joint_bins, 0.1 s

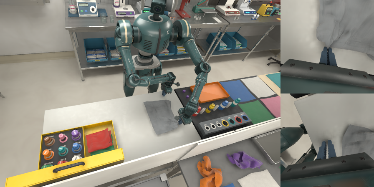R joints 53 -3 -97 91 53 -86 7, 276 103 19, 0 0 -100, 100 0 0, 8. L joints 69 15 -93 54 78 -73 -50, 557 123 28, -1 1 -100, -100 2 1, 3. Torso joints 489. Base. Camera 931 -417 961, -57 27 -77, 27 95 13

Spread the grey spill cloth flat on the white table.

131 127 132 129 132 124 128 96 132 134 130 140 128 123 133 8 128 128 128 128
